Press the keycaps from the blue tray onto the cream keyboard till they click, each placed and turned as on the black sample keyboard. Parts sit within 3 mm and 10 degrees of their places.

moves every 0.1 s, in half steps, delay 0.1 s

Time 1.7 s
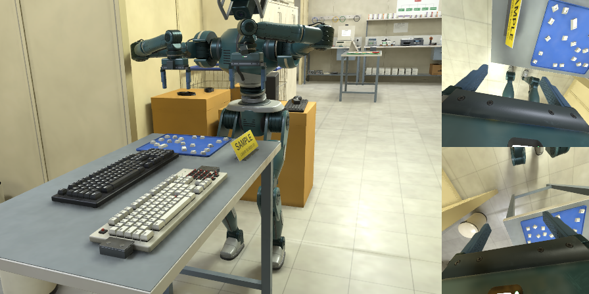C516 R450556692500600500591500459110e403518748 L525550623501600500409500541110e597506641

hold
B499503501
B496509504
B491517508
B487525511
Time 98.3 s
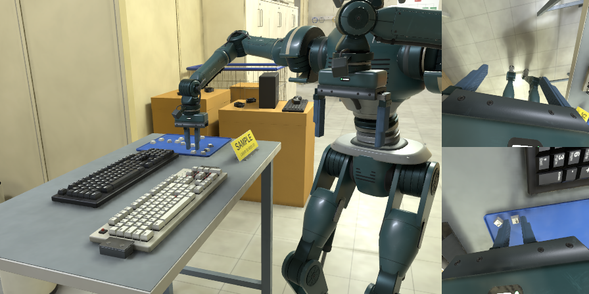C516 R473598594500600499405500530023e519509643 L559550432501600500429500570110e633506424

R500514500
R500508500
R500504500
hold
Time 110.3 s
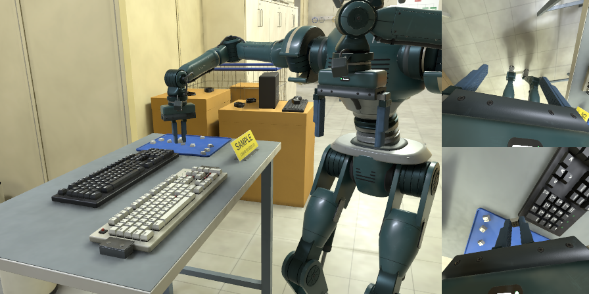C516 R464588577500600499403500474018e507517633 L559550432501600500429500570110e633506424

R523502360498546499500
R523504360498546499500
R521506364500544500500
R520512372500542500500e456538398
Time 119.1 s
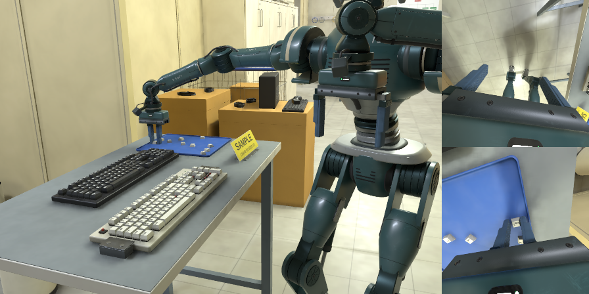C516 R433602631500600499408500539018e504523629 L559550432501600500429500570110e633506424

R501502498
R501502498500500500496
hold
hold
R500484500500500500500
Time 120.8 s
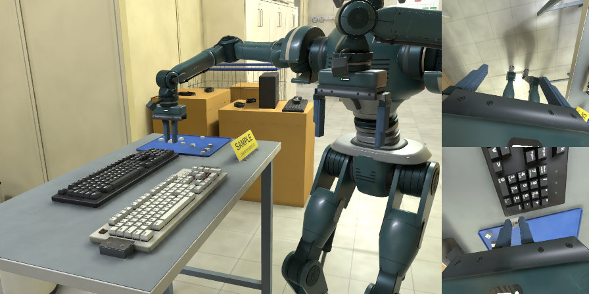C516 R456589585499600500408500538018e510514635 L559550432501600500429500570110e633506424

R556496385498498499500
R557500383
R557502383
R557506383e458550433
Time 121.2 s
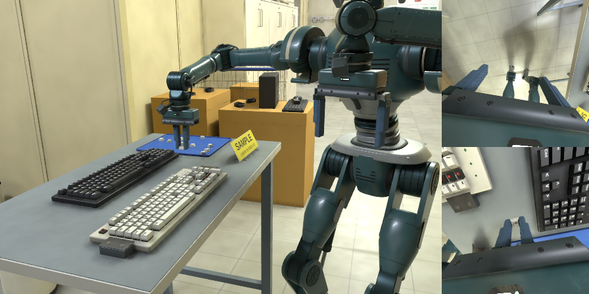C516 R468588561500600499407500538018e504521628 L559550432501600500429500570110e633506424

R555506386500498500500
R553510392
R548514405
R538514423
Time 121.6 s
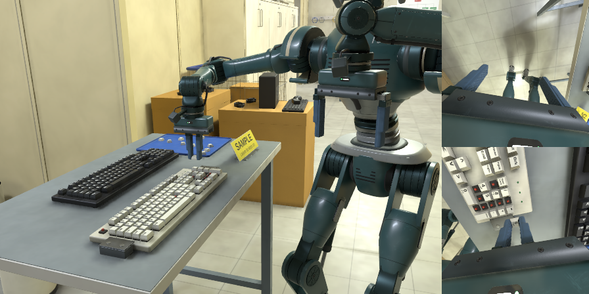C516 R480590538500600499407500537018e495532613 L559550431501600500429500570110e633506424

R527514444
R518512466
R509510482
R503506493
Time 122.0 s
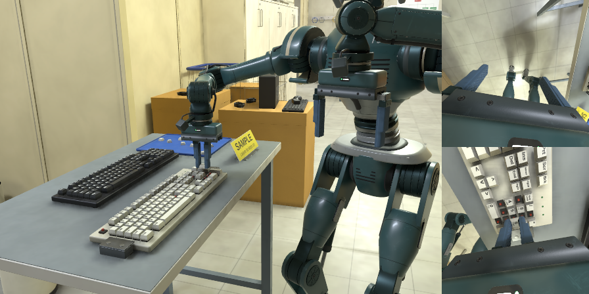C516 R485593527500600499407500537018e493538602 L559550432501600500429500570110e633506424

hold
hold
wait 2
R501506503500498500500
R502512505
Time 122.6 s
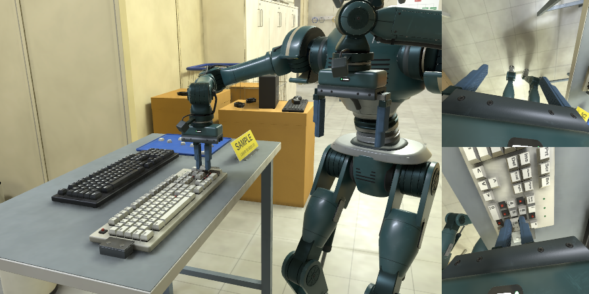C516 R485593527500600499407500537018e493539602 L559550432501600500429500570110e633506424

R501516503
R500512500
R500506500
hold
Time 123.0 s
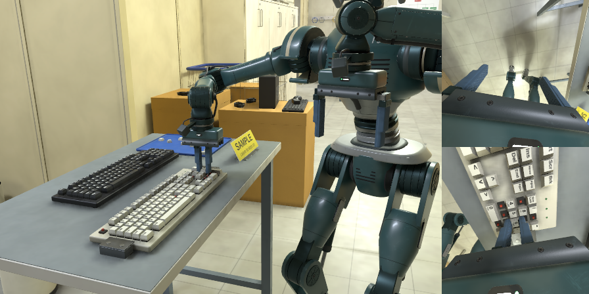C516 R485596527500600499407500536018e493539602 L559550431501600500429500570110e633506424

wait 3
R500502500500500500510
R500502500500500500504
hold
hold
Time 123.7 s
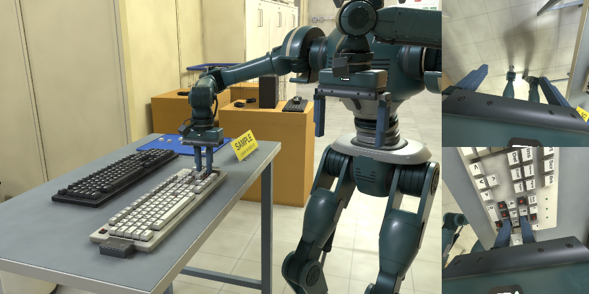C516 R485596527500600499407500536022e493539602 L559550432501600500429500570110e633506424

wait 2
R497490501
R497482501501500498479
R498484499
R500494500500500500500
hold
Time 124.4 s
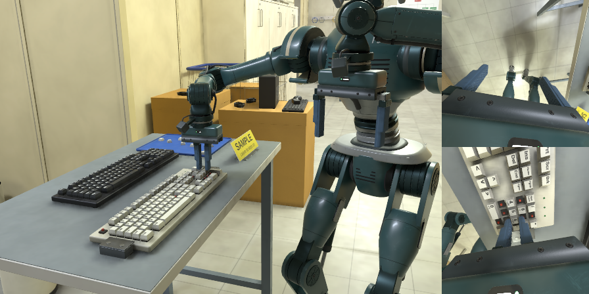C516 R485593527500600499407501536008e493538602 L559550432501600500429500570110e633506424

hold
hold
R500502500
R500510500
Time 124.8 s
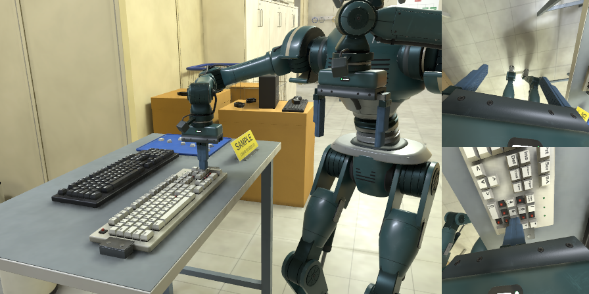C516 R485593527500600499407500536000e493538602 L559550432501600500429500570110e633506424

R500518500
R500522500
R500530500
R500530500
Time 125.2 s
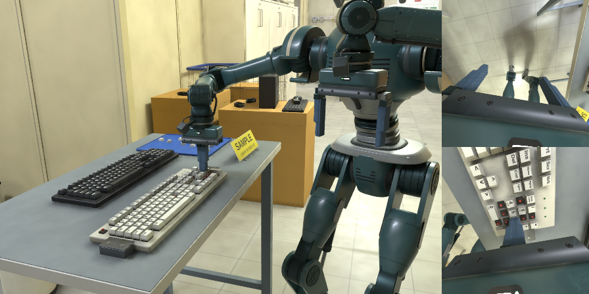C516 R485595527499600499407500536000e493539602 L560550432500600500429500570110e633506424

hold
hold
R500504500
R500480504501500498523
R498472525500498500500
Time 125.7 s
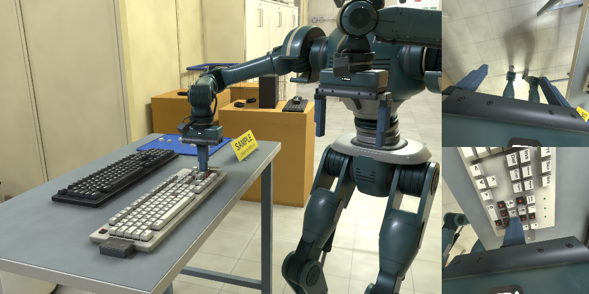C516 R485595527500600499407500536000e493539602 L560550432501600500429500570110e633506424

R498474553
R496486583500496500500
R494492604501494498500
R494496621500492500500
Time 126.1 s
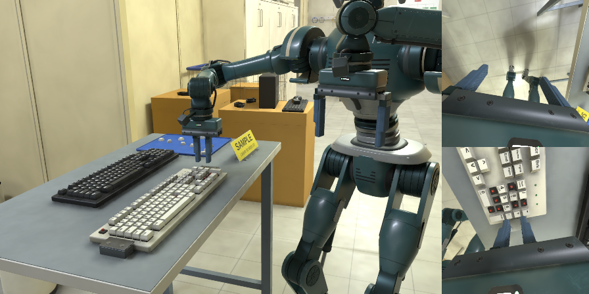C516 R484590537500600499406500534023e495534612 L559550431501600500429500570110e633506424

R493496627500492500500
R495498630500492500500
R494500631501492498500
R493502633500492500500e575416559
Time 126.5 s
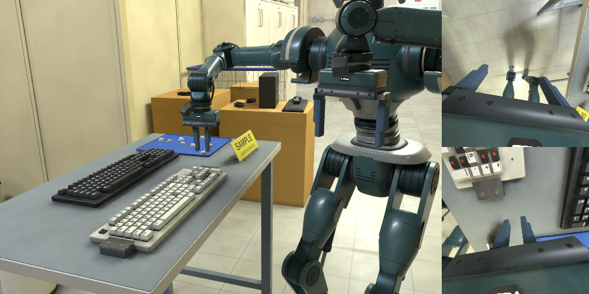C516 R483589563500600499404500529023e507517632 L559550432501600500429500570110e633506424

R494504631500492500500e575426548
R495506630500492500500e573436538
R495506630500492500500e565446527
R494508631502492501500e560458522
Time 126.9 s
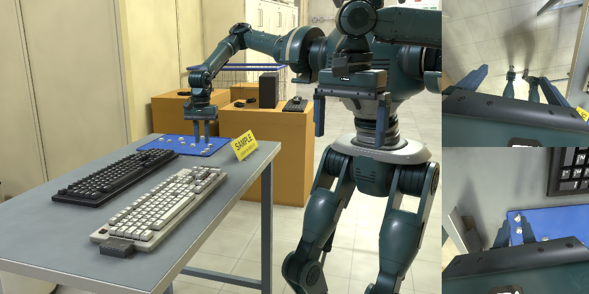C516 R482590594500600499403500522023e526498645 L559550432501600500429500570110e633506424

R494508631502492501500
R494510631500492500500
R493512629500492500500
R495514619503492499500
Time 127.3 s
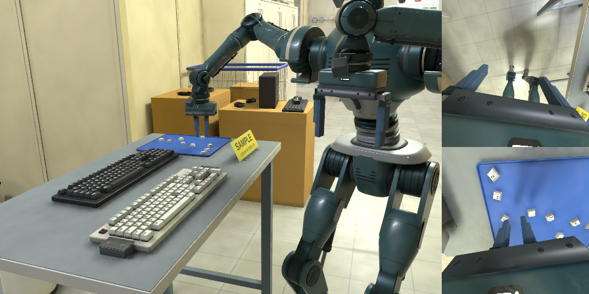C516 R480592618500600499402500518023e534494647 L559550432501600500429500570110e633506424

R495514606503492499500e519514512
R497512587500494500500e515516511
R498512564500496500500e508514507
R499510540502496501500
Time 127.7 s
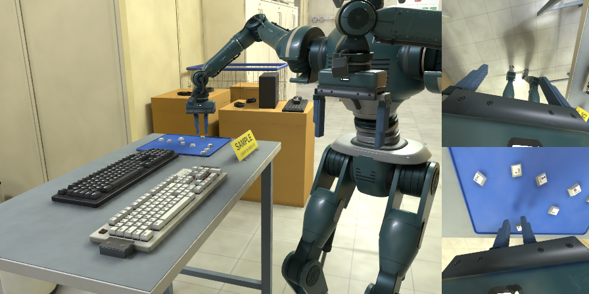C516 R479595640500600499401500513023e539495650 L559550432501600500429500570110e633506424

R498508521
R499504508
hold
hold
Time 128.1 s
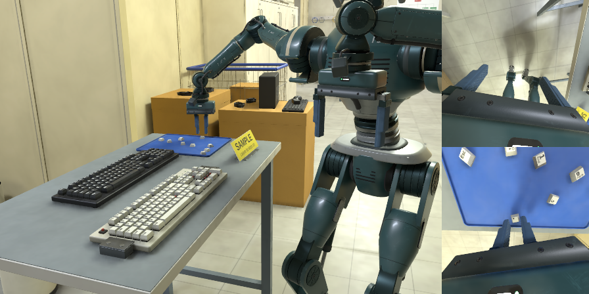C516 R479597646500600499401500511023e539497650 L559550432501600500429500570110e633505424

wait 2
R502510501500502500500
R502518501
R500522500
R500522500
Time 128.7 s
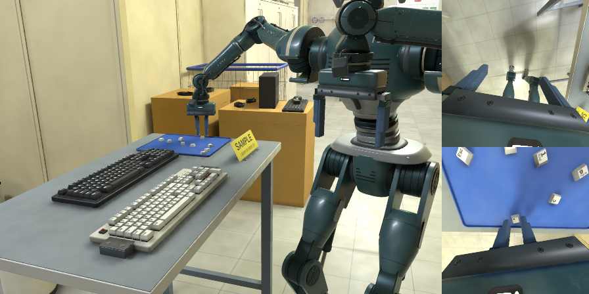C516 R479598646499600500401500512023e538497650 L559550432501600500429500570110e633506424

R501516498
R500508500
hold
R500502500
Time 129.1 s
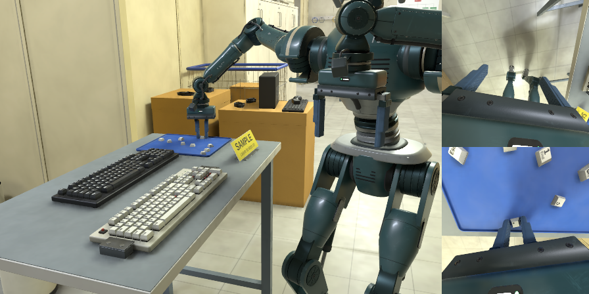C516 R479602646499600499401500512023e536498650 L559550432501600500429500570110e633505424

R500500500500500500491
hold
R500500500
hold
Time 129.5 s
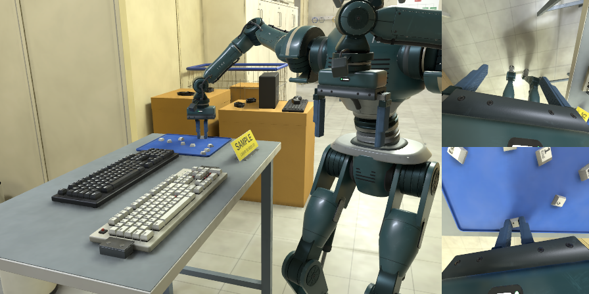C516 R479602646499600500401500512018e536499650 L559550432501600500429500570110e633505424

hold
R500500500500500500496
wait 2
R500484500
R500466496500502500500
R501462477500512500500
R498470452500524500500
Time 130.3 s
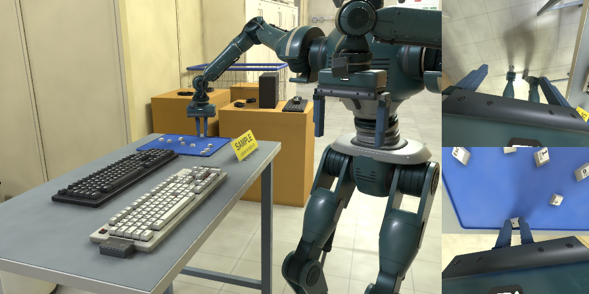C516 R479597646499600500401499513018e538496650 L559550432501600500429500570110e633505424

R497474423500536500500
R496476399498546499500
R496478384498552499500e474490485
R497482376498556499500e469504487
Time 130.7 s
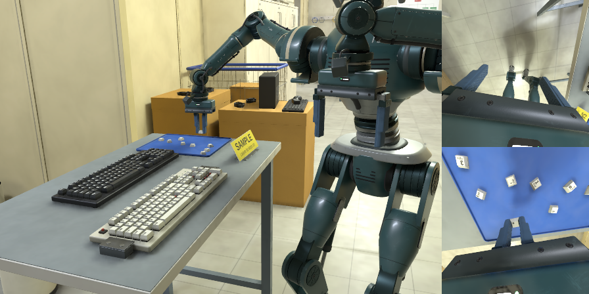C516 R478592631499600500407500536018e536492648 L559550432501600500429500570110e633505424

R496486373500558500500
R495488370500558500500
R497492371500558500500
R497494371498560499500
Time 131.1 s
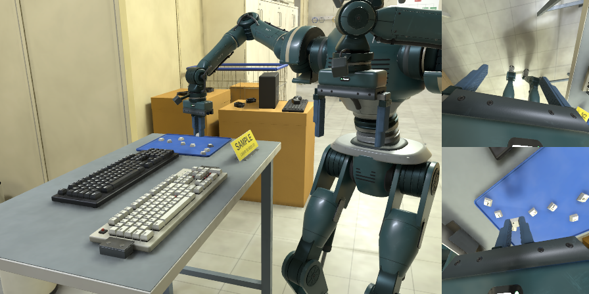C516 R478589605500600500428500570018e528494644 L559550432501600500429500570110e633506424

R497496371498558499500
R497498371500558500500
R497500369500558500500
R497502371500558500500
